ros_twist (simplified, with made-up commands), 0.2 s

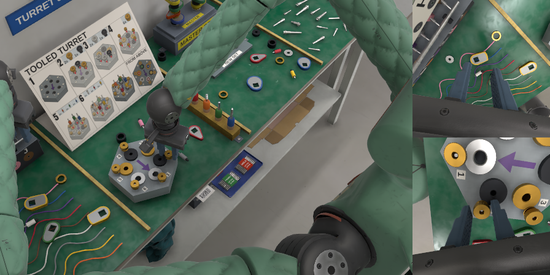R 583 213 82, 0 0 -100, 89 46 0, 29. L 784 513 232, 0 0 -100, -82 -57 0, 29. Base. Camera -23 643 1198, 42 -40 -82, -67 -74 2

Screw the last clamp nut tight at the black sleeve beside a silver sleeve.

right_twist: {linear: {x: 0.005, y: 0.000, z: 0.000}, angular: {x: -0.01, y: 0.00, z: 2.03}}
right_gripper: {position: 0.029}
left_twist: {linear: {x: 0.003, y: -0.003, z: -0.001}, angular: {x: 0.00, y: 0.00, z: 0.00}}
left_gripper: {position: 0.029}
cmd_vel: {linear: {x: 0.000, y: 0.000}, angular: {z: 0.00}}
